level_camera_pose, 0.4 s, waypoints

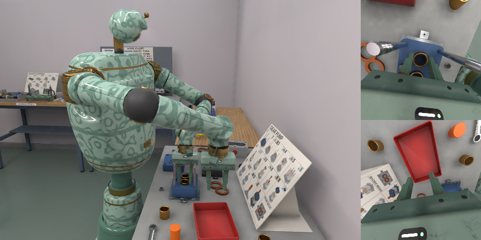R 127 467 782, 0 100 0, -100 0 6, 42. L 21 559 980, -2 97 -26, -100 0 8, 37. Base. Camera 621, 0 28 96, 100 0 0
R532617445500600500400500506042 L505640495498597474400500508037 B500500500

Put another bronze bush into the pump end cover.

R532617446 L505640495498597474400500508052
